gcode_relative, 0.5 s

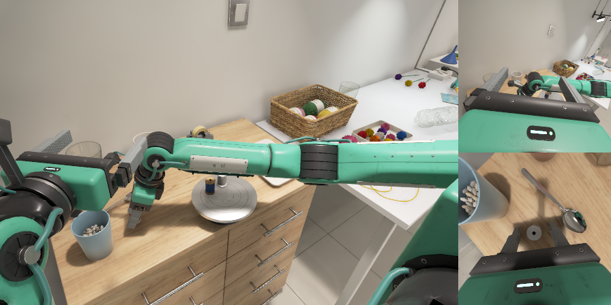R 651 280 28, 18 34 -92, 89 -46 0, 62. L 511 333 346, 74 -67 -7, -67 -74 1, 110. Camera 124 394 588, 64 -50 -58, -59 -81 5

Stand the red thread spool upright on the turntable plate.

T1 G91 G1 X-0.5 Y0.7 Z-1.0 A0.0 B0.0 C0.0 S21.8
